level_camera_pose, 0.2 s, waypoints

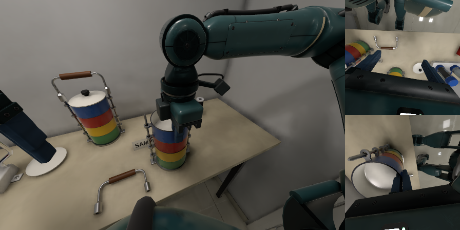R 13 228 204, 0 100 0, 35 0 -93, 4. L -236 137 82, 0 100 0, -98 0 -20, 110. Base. Camera 400, 0 61 79, 100 0 0
R503557301500600500535500407004 L441534270500600500402500480110 B500500500

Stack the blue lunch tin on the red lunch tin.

R504558301500600500535500407000 L441534271
